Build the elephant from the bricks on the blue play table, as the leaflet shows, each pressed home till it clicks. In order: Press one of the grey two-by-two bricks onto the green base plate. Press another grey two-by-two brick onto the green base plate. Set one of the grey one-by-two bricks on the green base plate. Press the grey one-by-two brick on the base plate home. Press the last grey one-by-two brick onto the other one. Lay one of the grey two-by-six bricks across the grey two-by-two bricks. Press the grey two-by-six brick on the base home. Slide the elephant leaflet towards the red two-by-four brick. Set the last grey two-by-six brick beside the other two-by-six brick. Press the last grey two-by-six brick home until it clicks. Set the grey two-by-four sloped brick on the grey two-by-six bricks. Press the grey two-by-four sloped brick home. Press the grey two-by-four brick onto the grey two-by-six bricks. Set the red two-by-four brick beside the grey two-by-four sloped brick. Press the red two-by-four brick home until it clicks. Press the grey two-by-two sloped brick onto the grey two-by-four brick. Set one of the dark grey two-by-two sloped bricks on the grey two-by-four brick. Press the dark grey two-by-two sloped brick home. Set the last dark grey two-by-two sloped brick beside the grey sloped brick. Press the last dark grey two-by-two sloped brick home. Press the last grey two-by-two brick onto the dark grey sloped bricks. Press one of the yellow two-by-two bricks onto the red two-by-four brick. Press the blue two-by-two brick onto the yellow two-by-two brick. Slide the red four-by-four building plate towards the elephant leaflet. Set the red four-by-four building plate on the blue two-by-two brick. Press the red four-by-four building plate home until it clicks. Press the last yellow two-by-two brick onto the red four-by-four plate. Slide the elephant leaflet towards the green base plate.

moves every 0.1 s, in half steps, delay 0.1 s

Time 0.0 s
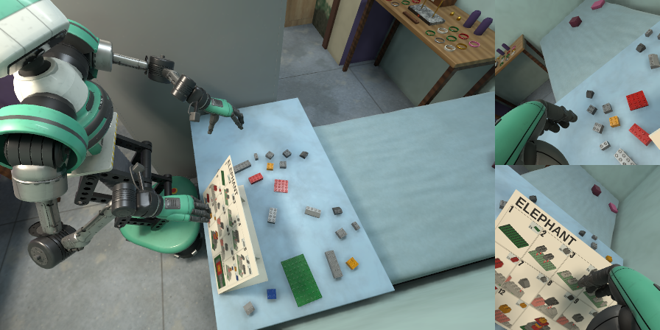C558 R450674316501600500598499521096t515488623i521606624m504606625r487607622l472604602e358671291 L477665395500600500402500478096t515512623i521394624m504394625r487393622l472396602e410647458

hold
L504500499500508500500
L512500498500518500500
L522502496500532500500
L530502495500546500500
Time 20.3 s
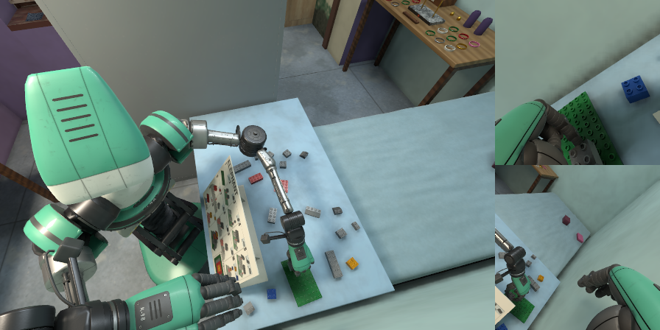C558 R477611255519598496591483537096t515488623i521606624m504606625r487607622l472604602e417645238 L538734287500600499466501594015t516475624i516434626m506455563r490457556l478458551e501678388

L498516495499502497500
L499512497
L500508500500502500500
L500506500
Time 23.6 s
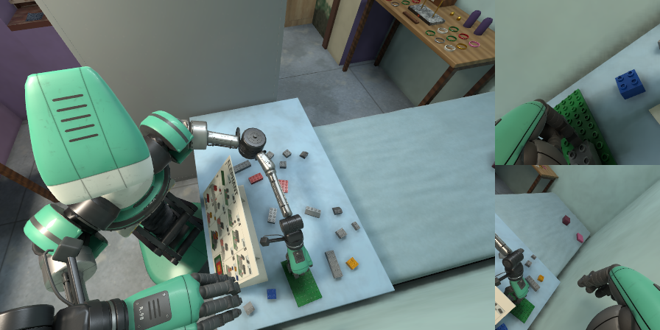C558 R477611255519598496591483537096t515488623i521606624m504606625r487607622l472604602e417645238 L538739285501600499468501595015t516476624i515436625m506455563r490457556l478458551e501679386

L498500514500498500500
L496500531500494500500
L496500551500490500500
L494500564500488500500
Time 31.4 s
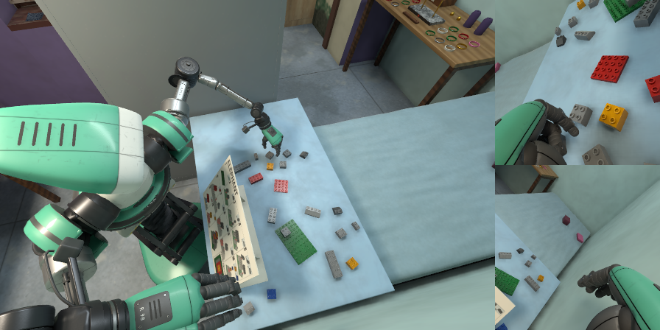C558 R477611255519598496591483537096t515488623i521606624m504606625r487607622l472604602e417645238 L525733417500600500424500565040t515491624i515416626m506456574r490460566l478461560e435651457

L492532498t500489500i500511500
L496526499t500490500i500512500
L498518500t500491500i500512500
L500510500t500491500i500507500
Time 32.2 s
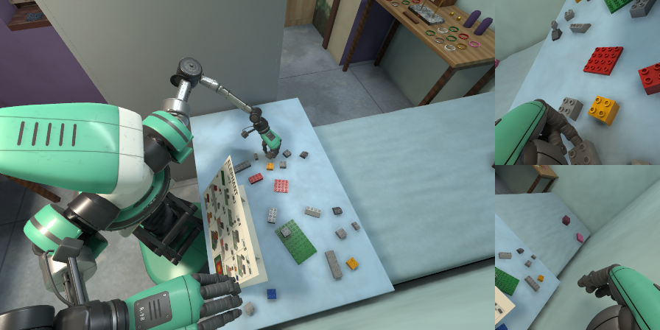C558 R477611255519598496591483537096t515488623i521606624m504606625r487607622l472604602e417645238 L523740417500600500423500564017t515476625i515433625m507456574r490460565l478461560e437651457

L500500500t502479494i503521493m500500497r500500497
Lt502478494i503522493m500500497r500500497l501499497
Lm500500497
Lm500500497r500500497
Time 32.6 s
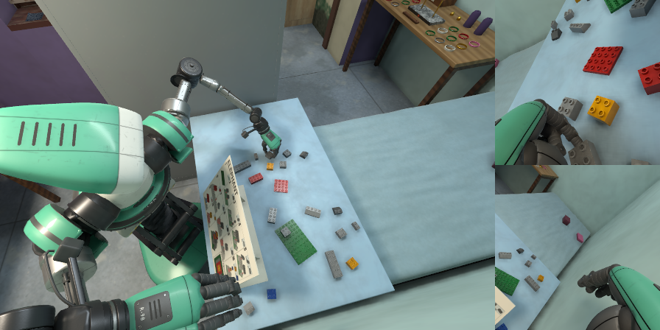C558 R477611255519598496591483537096t515488623i521606624m504606625r487607622l472604602e417645238 L524740417500600500423500564015t515476624i516435625m507456571r490460562l479461557e437652457

Lm500500497r500499497l500500498
hold
Lm500500497r500499498l500500498
hold
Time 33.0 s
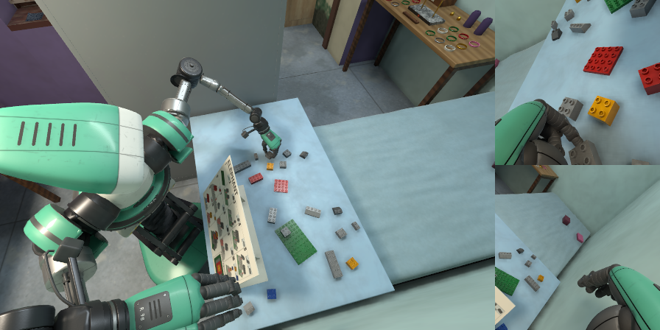C558 R477611255519598496591483537096t515488623i521606624m504606625r487607622l472604602e417645238 L524740417500600500423500564015t515476624i516435625m507456566r490459558l479460553e437652457

L500496500
L500480500m500499498r500499499l500499499
L501460494
L507448469500502500500
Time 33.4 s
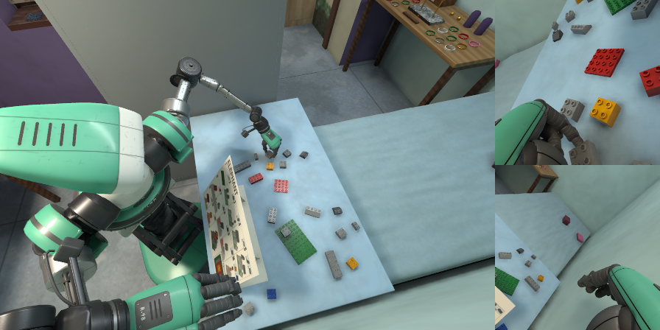C558 R477611255519598496591483537096t515488623i521606624m504606625r487607622l472604602e417645238 L524738417500600500423500564015t515476624i516435625m507455563r490459557l479460552e437651457

L515450436500506500500t503478493r499499499l500499499
L522468405500508500500
L526486387498510500500e565506493
L528496379498510500500e576518489
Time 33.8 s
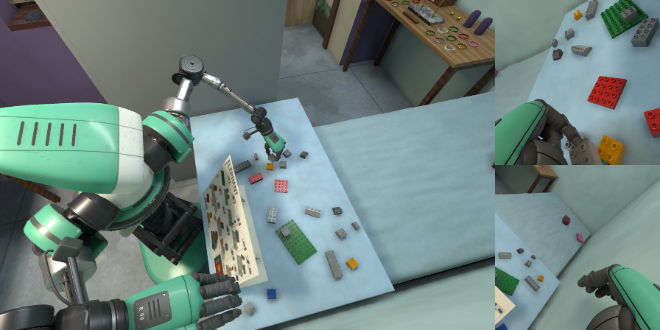C558 R477611255519598496591483537096t515488623i521606624m504606625r487607622l472604602e417645238 L527729403500600500426500567015t516475624i516435626m507455563r490458556l478458551e440648456

L528498379498510500500e584526483
L529500377500510500500e590532476
L529498377500510500500e586540473
L528500379499510498500
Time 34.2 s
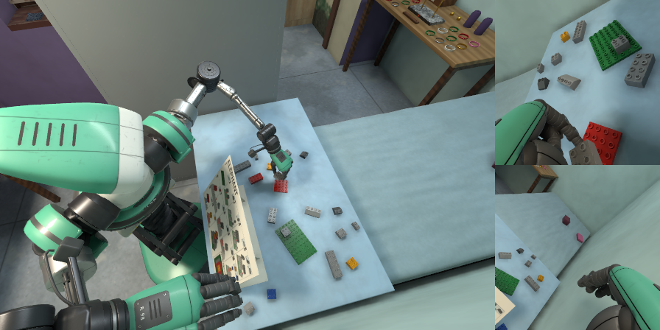C558 R477611255519598496591483537096t515488623i521606624m504606625r487607622l472604602e417645238 L531729381500600500430500572015t516475624i516435626m507455563r490458556l478458551e457653452

L530498380499510498500
L528500379500510498500
L528498379500510498500
L528498381499512498500
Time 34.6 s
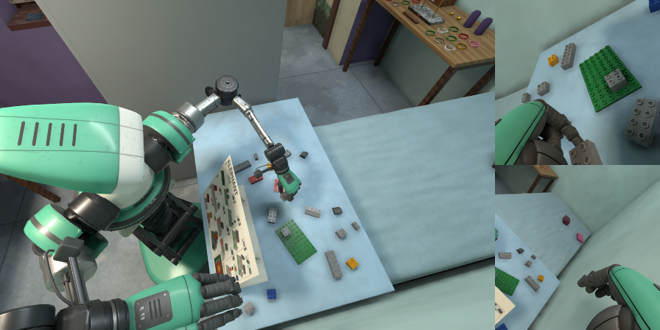C558 R477611255519598496591483537096t515488623i521606624m504606625r487607622l472604602e417645238 L537729352501600500436500577015t516475624i516435626m507455563r490458556l478458551e475662442

L527500385499510498500
L524506397499508498500
L520512414498508500500
L513520445e529514453
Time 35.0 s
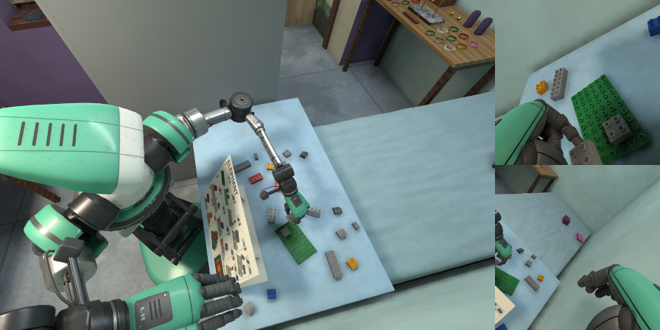C558 R477611255519598496591483537096t515488623i521606624m504606625r487607622l472604602e417645238 L542730329501600499442501581015t516475624i516435626m507455563r490458556l478458551e489671427

L506526473
L502518492500500498500
hold
hold
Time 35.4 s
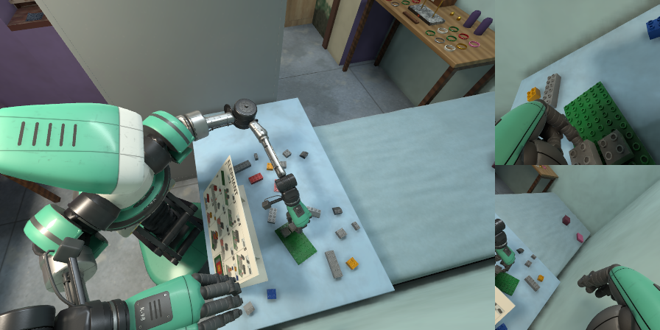C558 R477611255519598496591483537096t515488623i521606624m504606625r487607622l472604602e417645238 L543734324501600499443501582015t516475624i516435626m507455563r490458556l478458551e493673420

hold
L496504499
L494508499499502498500
L494512499
L494510499
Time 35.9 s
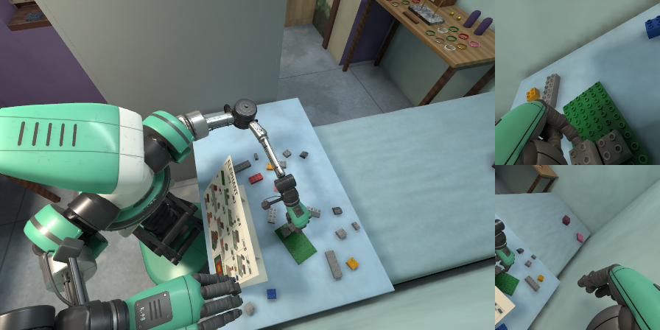C558 R477611255519598496591483537096t515488623i521606624m504606625r487607622l472604602e417645238 L543735324502600499444502583015t516475624i516435626m507455563r490458556l478458551e493673420

L496508499t503479494r500499500
L498506500
L500506500
L498504500
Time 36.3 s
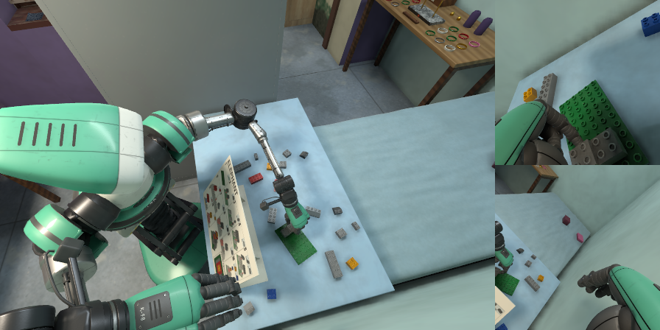C558 R477611255519598496591483537096t515488623i521606624m504606625r487607622l472604602e417645238 L542737324502600498444502583015t517475624i516435626m507455563r490457556l478458551e493674420

L498504500
L500504500
L500504500
hold
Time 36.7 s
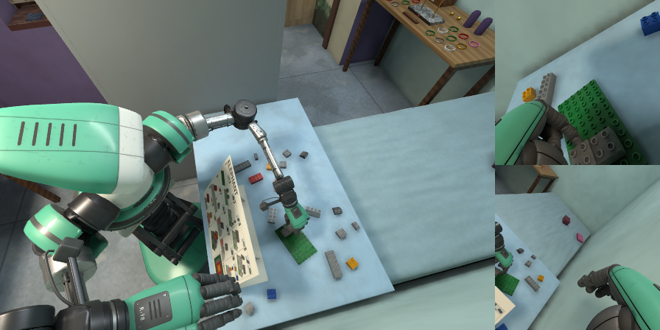C558 R477611255519598496591483537096t515488623i521606624m504606625r487607622l472604602e417645238 L542738323502600498444503583015t517476624i517435626m507455563r490457556l478458551e493674420

hold
L500510500
L500516500
L500518502
L500518502
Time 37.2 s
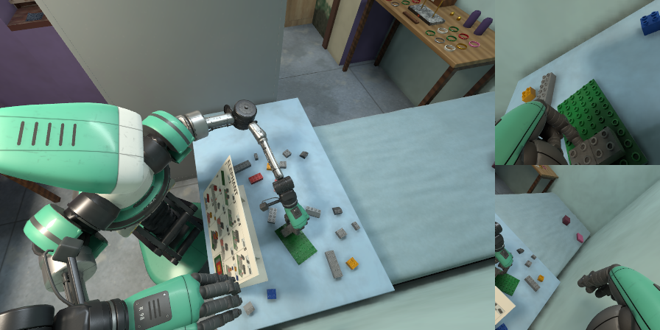C558 R477611255519598496591483538096t515488623i521606624m504606625r487607622l472604602e417645238 L542738323502600498444503583015t517476624i517435625m507455563r490457556l478458551e493675420

L500518502500500502500
hold
hold
L500510500t502484496i501516495
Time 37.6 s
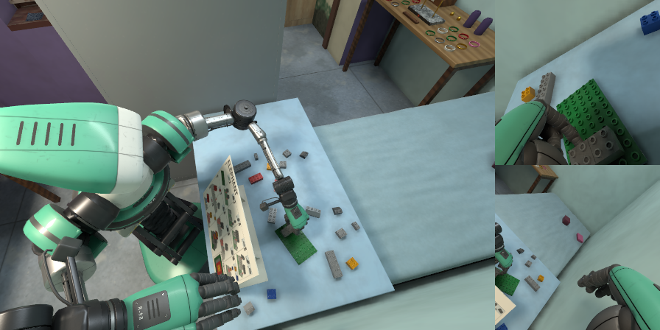C558 R477611255519598496591483538096t515488623i521606624m504606625r487607622l472604602e417645238 L542739323502600497444503583015t516476624i516435625m507455563r490457556l478458551e493675420

L500504500500500500500t501494499i500506499
L500502500t500501500i500499500
Lt500501500
Lt500501500i501498500
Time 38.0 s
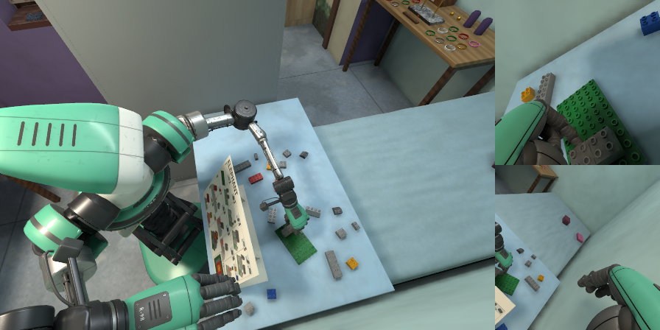C558 R477611255519598496591483537096t515488623i521606624m504606625r487607622l472604602e417645238 L542739323502600497444503583017t516477624i516435626m507455563r490457556l478458551e493675420

L500496500t500502500i500498500
L500478500t500505500i500493500m500501502r500501501l500501501
L501460506t500511500i500487500m500501505r500500503
L498456536500506500500t499513500i499485500m500502507r500501504l501502505
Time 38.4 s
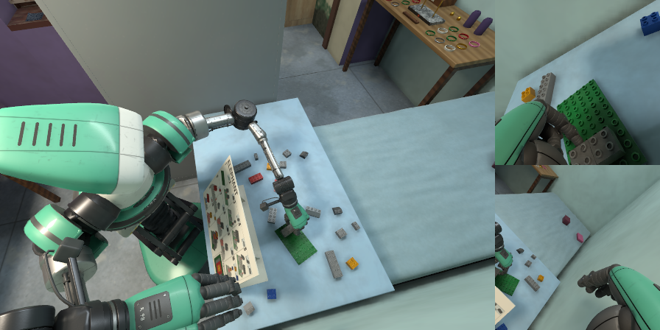C558 R477611255519598496591483537096t515488623i521606624m504606625r487607622l472604602e417645238 L542737323502600497444503583021t516480624i516431626m507455563r490457556l478459551e493674420

L496462569500514500500t499508501m500501507r500501503l501501504
L495476600500522500500m500500506r500502506
L494488614501526502500l501501503
L493498619501528502500m500500503r500501505
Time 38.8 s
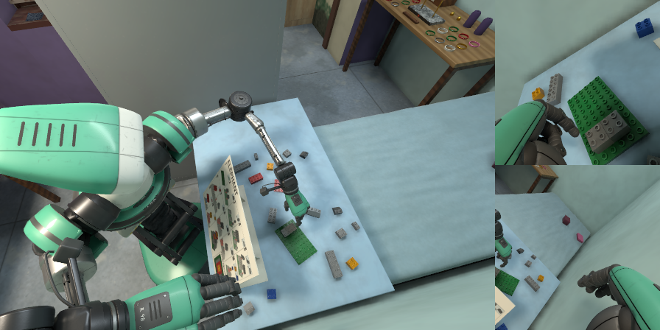C558 R477611255519598496591483538096t515488623i521606624m504606625r487607622l472604602e417645238 L542730335502600497451504587039t515491625i515417626m507457571r490459561l478460555e487669430

L493500619501528502500r500500502l501501503
L492502621501528502500r500500502l500500502
L492502621501528502500r500500501
L494502622501528502500
